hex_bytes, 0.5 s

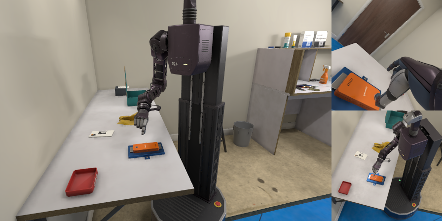R -110 399 784, -8 90 -43, 4 -43 -90, 45, tips 13 1 101, 13 80 105, 5 37 63, -8 33 55, -18 32 50. Base. Camera 1257, 0 34 94, 100 1 0

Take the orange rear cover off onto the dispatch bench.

8527A5923B99A436E67557F68087FA8017D87DB800800800800800800800800800800800800
